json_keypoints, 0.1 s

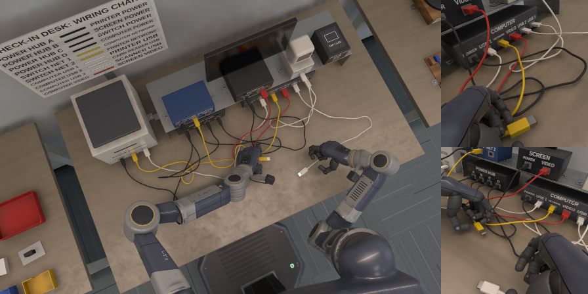R 317 -339 820, -10 46 -88, 98 21 0, 14, tips 17 26 106, 17 67 108, 6 44 74, -10 41 66, -21 39 60. L 409 -181 761, -19 -38 -91, -89 45 0, 13, tips 18 -27 107, 17 -67 107, 6 -44 74, -10 -40 66, -22 -39 60. Base. Camera 302 36 1996, 17 -8 -98, -42 -91 0
{"right": {"points": [328.6, -394.0, 926.0, 300.2, -342.1, 820.2, 333.3, -335.2, 820.1], "thumb": [17.1, 26.4, 106.4], "index": [17.2, 67.1, 107.5], "middle": [6.2, 43.6, 74.0], "ring": [-9.6, 40.6, 66.0], "little": [-21.4, 39.3, 59.8]}, "left": {"points": [431.4, -135.8, 869.7, 394.1, -173.4, 760.7, 423.9, -188.4, 760.8], "thumb": [17.5, -27.1, 106.7], "index": [17.2, -67.3, 107.5], "middle": [6.4, -43.5, 73.7], "ring": [-9.9, -40.3, 66.1], "little": [-21.7, -38.8, 59.6]}, "base": [0.0, 0.0, 0.000]}

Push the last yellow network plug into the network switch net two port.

{"right": {"points": [328.7, -393.8, 926.1, 300.1, -342.1, 820.2, 333.6, -335.1, 820.1], "thumb": [16.8, 26.2, 106.3], "index": [16.8, 67.1, 107.5], "middle": [6.1, 43.6, 74.4], "ring": [-9.6, 40.6, 66.1], "little": [-20.7, 39.3, 59.5]}, "left": {"points": [427.1, -133.6, 868.3, 389.9, -171.3, 759.4, 419.4, -186.0, 759.4], "thumb": [17.5, -27.2, 106.7], "index": [17.2, -67.3, 107.4], "middle": [6.4, -43.5, 73.8], "ring": [-9.9, -40.4, 66.2], "little": [-21.5, -38.7, 59.6]}}
